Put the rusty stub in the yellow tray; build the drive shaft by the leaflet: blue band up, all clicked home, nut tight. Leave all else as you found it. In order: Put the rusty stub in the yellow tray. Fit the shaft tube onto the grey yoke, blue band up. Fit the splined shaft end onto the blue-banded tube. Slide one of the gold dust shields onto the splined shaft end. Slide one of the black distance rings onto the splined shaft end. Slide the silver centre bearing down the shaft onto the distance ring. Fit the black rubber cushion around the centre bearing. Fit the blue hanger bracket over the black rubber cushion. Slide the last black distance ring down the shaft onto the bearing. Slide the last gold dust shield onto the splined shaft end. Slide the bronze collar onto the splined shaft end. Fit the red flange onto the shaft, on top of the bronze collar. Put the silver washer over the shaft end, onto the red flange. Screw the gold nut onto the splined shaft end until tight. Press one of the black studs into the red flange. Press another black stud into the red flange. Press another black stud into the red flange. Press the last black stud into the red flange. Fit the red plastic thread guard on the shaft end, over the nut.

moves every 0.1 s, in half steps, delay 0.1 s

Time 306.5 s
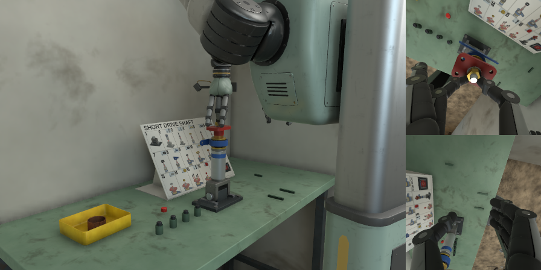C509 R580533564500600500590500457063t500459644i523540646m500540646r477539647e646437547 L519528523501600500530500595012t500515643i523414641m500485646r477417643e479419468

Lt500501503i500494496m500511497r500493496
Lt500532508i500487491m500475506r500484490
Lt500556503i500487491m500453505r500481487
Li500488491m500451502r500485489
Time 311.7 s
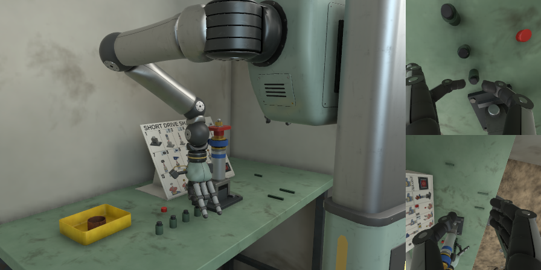C509 R579533564500600500590500457063t500459644i523540646m500540646r477539647e647437547 L498594495500600500454500589026t500523629i523402634m500479630r477400631e448477463

Lt500499500i500495496m500501500r500497497
Lt500499500m500501500r500497497
Lt500497499i500500499m500504499r500498498
Lt500498500i500498498m500502501r500496496
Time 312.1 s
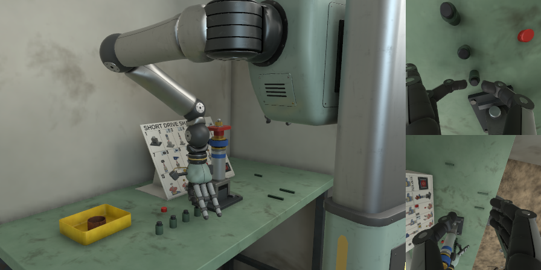C509 R579533564500600500590500457063t500459644i523540646m500540646r477539647e647437547 L498595495500600500454500589023t500523629i523399631m500482630r477402633e448477463

Lt500495500m500504501
Lt500496501m500503501
Lt500496501i500497497m500504501
Lt500496500m500505500
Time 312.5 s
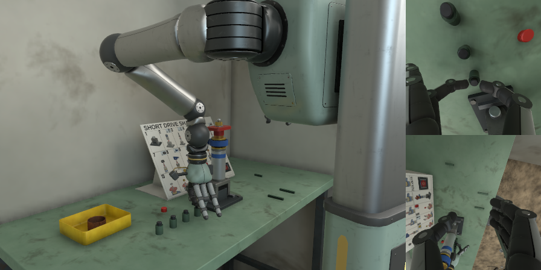C509 R579533564500600500590500457063t500459644i523540646m500540646r477539647e647437547 L498595495500600500454500589016t500519629i523400631m500485630r477402634e448477463

Lt500496500m500505500
Lt500496500m500505500
Lt500501500m500501500
L500500498t500499499i500497497m500504498r500496496
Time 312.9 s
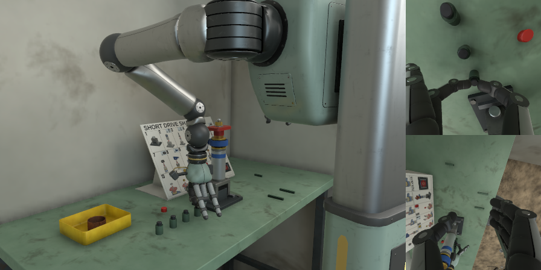C509 R579533564500600500590500457063t500459644i523540646m500540646r477539647e647437547 L498594495500600500454500589009t500516630i523401632m500489631r477402633e448477463

Lt500498497i500500499m500505496r500498499
Lt500497498i500502501m500505497r500501500
Lt500496498i500503502m500506497r500502502
Lt500495498i500502502m500507497r500505504
Li500502501m500508496r500507505
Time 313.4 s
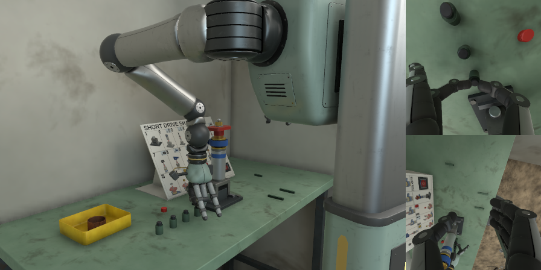C509 R579533564500600500590500457063t500459644i523540646m500540646r477539647e647437547 L498595495500600500454500589009t500516629i523406637m500490630r477403634e448477463

Li500501501
L500498498
L500488498i500505503r500506504
L500478498i500503502r500507504
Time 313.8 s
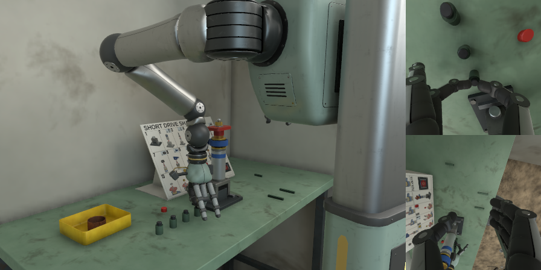C509 R579533564500600500590500457063t500459644i523540646m500540646r477539647e647437547 L498594495500600500454500589009t500516629i523409638m500490631r477410639e448477463

L500472498
L500468498i500503502
L500456500500496500500i500503501r500503501
L500442498500490500500i500502501r500503501
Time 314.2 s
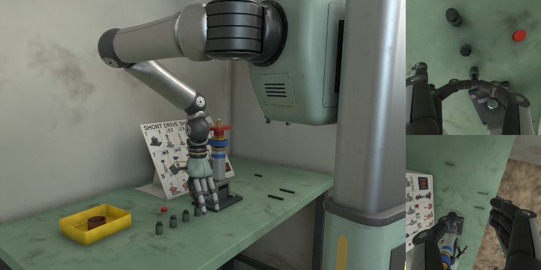C509 R579533564500600500590500457063t500459644i523540646m500540646r477539647e647437547 L498589495500600500454500589009t500516629i523412640m500490631r477417643e447474463

L500424500500484500500
L500406502498480500500i500504502r500504502
L502394504498478502500e501430490
L504396504500476502500e503430488
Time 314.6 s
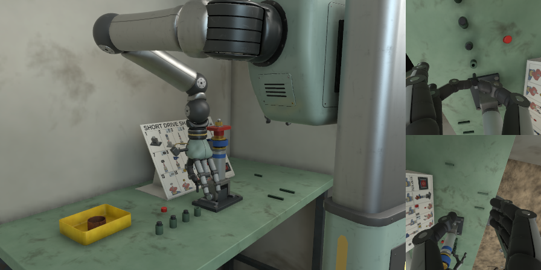C509 R579533564500600500590500457063t500459644i523540646m500540646r477539647e647437547 L498573495500600500444500583009t500516629i523414642m500490631r477420644e445464460

L507394511500476500500e503432484
L507394513498476500500i500503501e509432487
L509396519498476500500e525416492
L514398525500476500500e531418494
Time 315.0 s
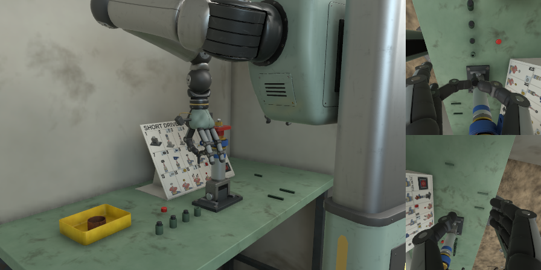C509 R579533564500600500590500457063t500459644i523540646m500540646r477539647e647437547 L500550498500600500430500572009t500516629i523419644m500490631r477423645e446448456

L520402534500476500500t500494497i500502501e534432500
L523408544498476500500e546430507
L530418556498476500500e557438522
L535428565500478500500e556458532
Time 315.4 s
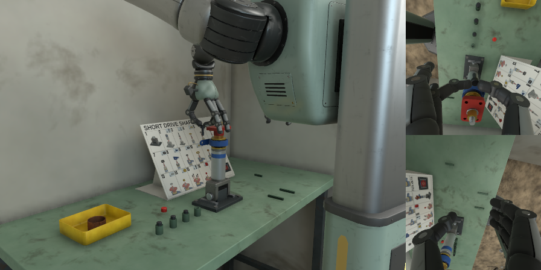C509 R579533564500600500590500457063t500459644i523540646m500540646r477539647e647437547 L504528505500600500418500557009t500516629i523422645m500490631r477423646e454431456

L539434573500476500500e565460537
L539444575500476500500e575460538
L537464571500480500500e569478541
L534486563502482500500
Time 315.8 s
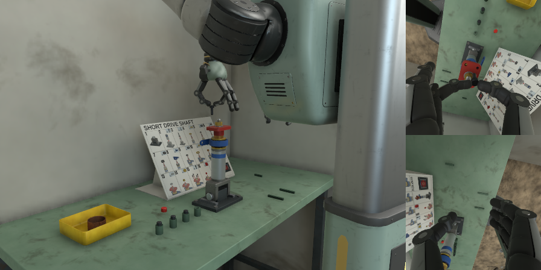C509 R579534564500600500590500457063t500459644i523540646m500540646r477539647e647437547 L512514521500600499409500542008t500516629i523422645m500490631r477423646e469421463

L523522544502482500500
L514548525502484500500
L505548510502488500500
L502534502500492500500
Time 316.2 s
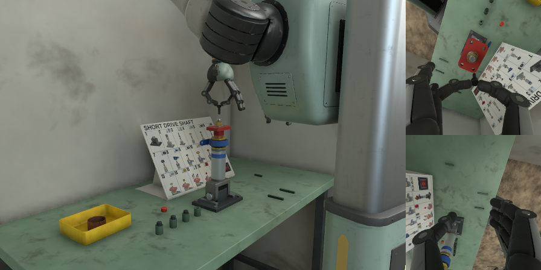C509 R579533564500600500590500457063t500459644i523540646m500540646r477539647e647437547 L518517532500600499404500529008t500516629i523422645m500490631r477423646e477425472

L502516498
L502504496502500500500
L500498496
hold
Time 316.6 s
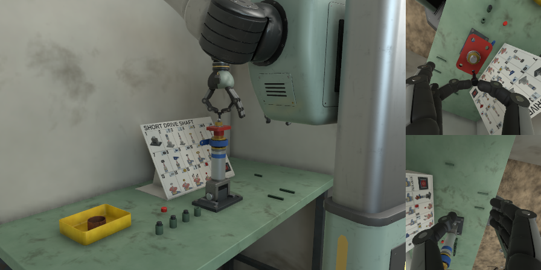C509 R579533564500600500590500457063t500459644i523540646m500540646r477539647e647437547 L519522533500600499403500526008t500516629i523422645m500490631r477423646e477428474

L498500496
L502508496504500502500
L504518494506500504500
L504518494504500504500
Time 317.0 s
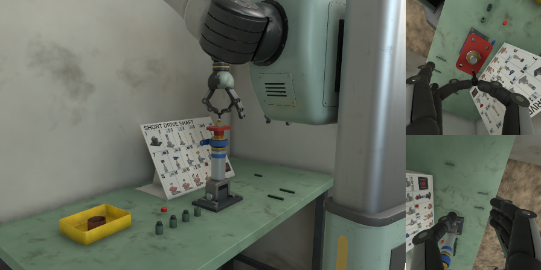C509 R579533564500600500590500457063t500459644i523540646m500540646r477539647e647437547 L519524533499600501403498526008t500516629i523422645m500490631r477423646e477429474

L500514496
hold
hold
hold
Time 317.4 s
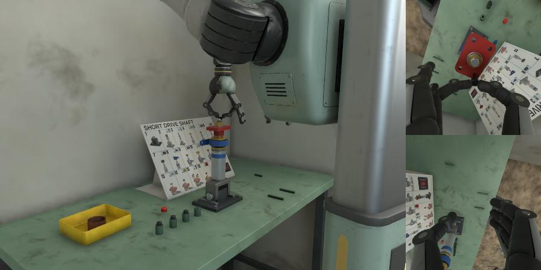C509 R579533564500600500590500457063t500459644i523540646m500540646r477539647e647437547 L519527532497600502403497526008t500516629i523422645m500490631r477423646e477430475

L500498496
hold
hold
L500498496
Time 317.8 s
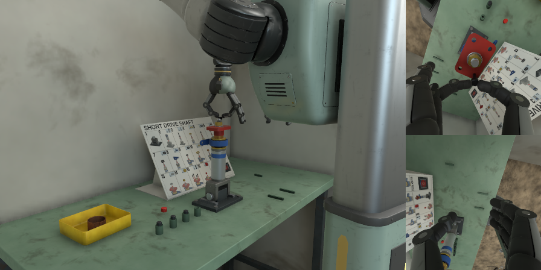C509 R579533564500600500590500457063t500459644i523540646m500540646r477539647e647437547 L519527532497600502403497526008t500516629i523422645m500490631r477423646e477429475

hold
hold
L500508496
L500518496
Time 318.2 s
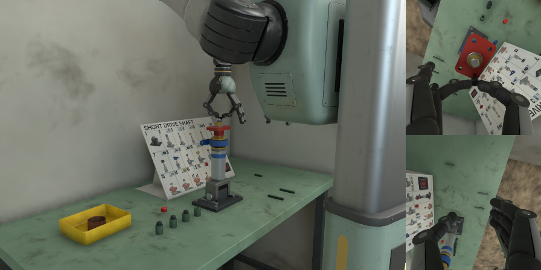C509 R579533564500600500590500457063t500459644i523540646m500540646r477539647e647437547 L519527532497600502403497526008t500516629i523422645m500490631r477423646e477429475

L500524496
L500522496
L500518496
L500514496
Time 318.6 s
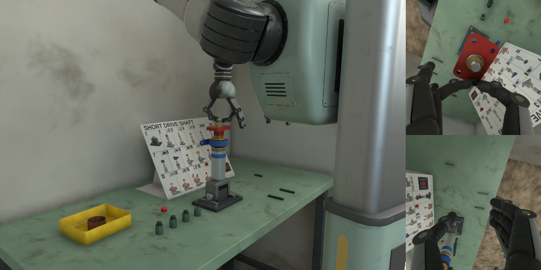C509 R579533564500600500590500457063t500459644i523540646m500540646r477539647e647437547 L519532532497600502403497526009t500516629i523422645m500490631r477423646e476432477

L500516496m500507497
L500520496
hold
hold
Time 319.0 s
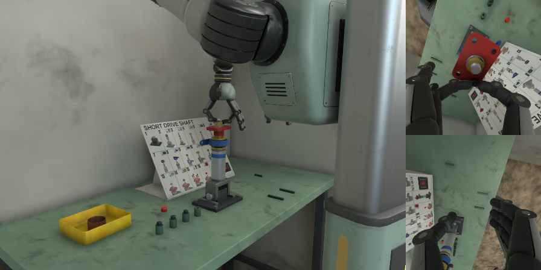C509 R579533564500600500590500457063t500459644i523540646m500540646r477539647e647437547 L519532532497600503403496526009t500517628i523422645m500490629r477423646e476433477

L500510496e506500502
L500502496e506496500
L500496496
L500490496
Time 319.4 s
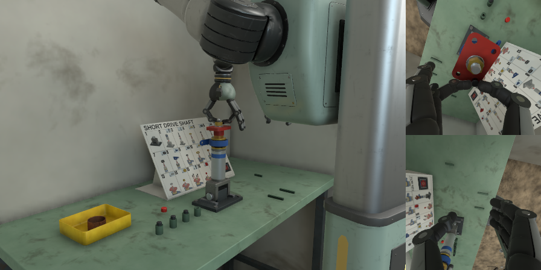C509 R579534564500600500590500457063t500459644i523540646m500540646r477539647e647437547 L519532532497600502403496526009t500517629i523422645m500490630r477423646e477432477

Lt500494497m500508496
hold
L500494496
hold
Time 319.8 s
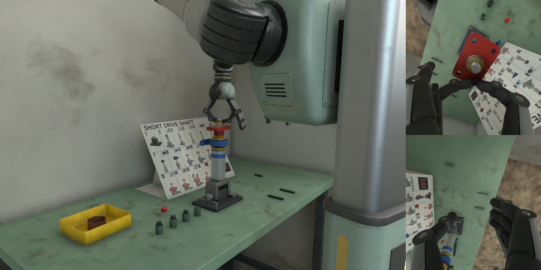C509 R579533564500600500590500457063t500459644i523540646m500540646r477539647e647437547 L519532532497600502403497526008t500517630i523422645m500490631r477423646e477432476

L500498496
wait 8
Lt500497499m500504498
Lt500501500m500500501
Lm500499500
Lt500501500
Lt500502500m500498500
Lt500502500m500497500
Lt500504500i500494497m500494500r500494497
Lt500502499i500486492m500494499r500486492
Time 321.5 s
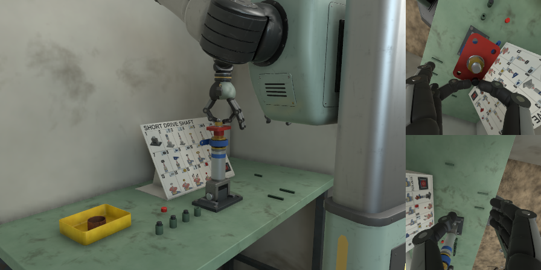C509 R579533564500600500590500457063t500459644i523540646m500540646r477539647e647437547 L519531532497600502403497526012t500518630i523422645m500489631r477423646e477432476

Lt500500499i500484491r500481488
Li500484490r500482488
Li500488491m500499500r500487491
Li500491493
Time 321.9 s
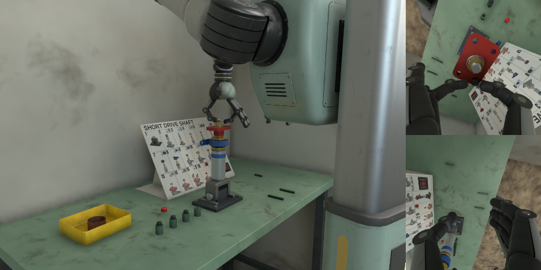C509 R579533564500600500590500457063t500459644i523540646m500540646r477539647e647437547 L519532532497600502403497526019t500520629i523407637m500483630r477406636e477432476

L498488498t500502500m500497500r500496497
L500472498t500500501m500499500
L500454496t500502500m500497500r500499499
L498436494t500502500
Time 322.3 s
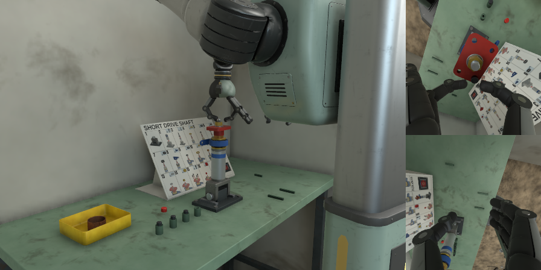C509 R579533564500600500590500457063t500459644i523540646m500540646r477539647e647437547 L519528532497600502403497526021t500520629i523399630m500482630r477398630e477429475

L491438483i500499499
L481456464500502500500r500499499
L468482444r500498498
L459508427e445498454
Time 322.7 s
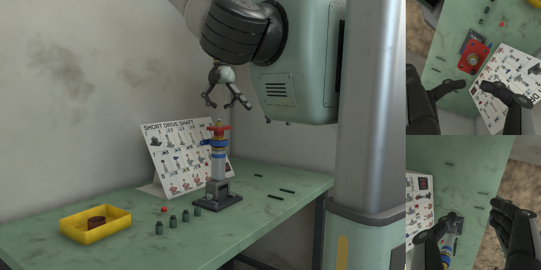C509 R579533564500600500590500457063t500459644i523540646m500540646r477539647e647437547 L517517529497600502404497526024t500521629i523398630m500480630r477399631e475424470

L454532420498500498500e441510456
L454544418
L458548421
L458552421498502500500i500498498
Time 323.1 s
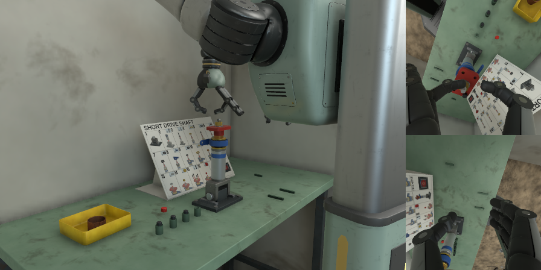C509 R579533564500600500590500457063t500459644i523540646m500540646r477539647e647437547 L508523513498600502404497527024t500522629i523399630m500480630r477399631e461426459

L458556421
L460560423e451534458
L461566429500502498500e459538463
L466574439
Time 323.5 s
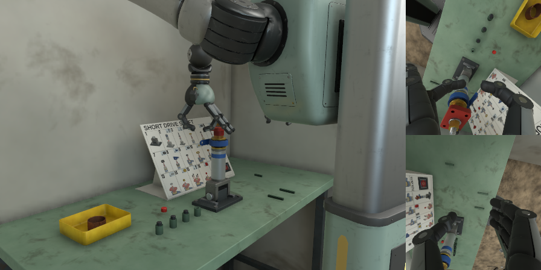C509 R579533564500600500590500457063t500459644i523540646m500540646r477539647e647437547 L498535496498600501404498527024t500522629i523399631m500480630r477399631e450433450

L472584448498500498500
L481590460
L488594473e487560515
L493598485500502500500e492570523
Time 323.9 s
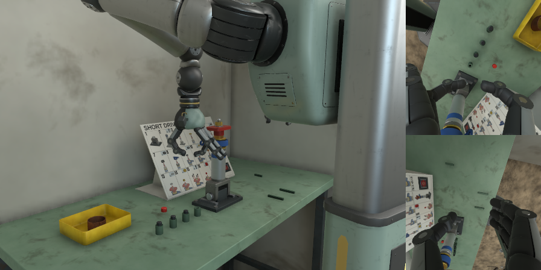C509 R579533564500600500590500457063t500459644i523540646m500540646r477539647e647437547 L492554486499600500404499528024t500522629i523399631m500480630r477399631e442445446

L497596492e489594517
L500588496
L500572496
L500546498
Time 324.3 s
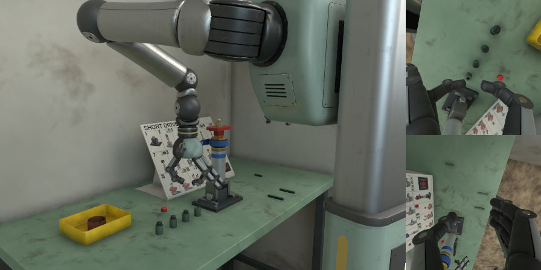C509 R579533564500600500590500457063t500459644i523540646m500540646r477539647e647437547 L491575484499600500404500529024t500522629i523399631m500480630r477399631e440462450

L500522498
L502506498500500498500
hold
hold
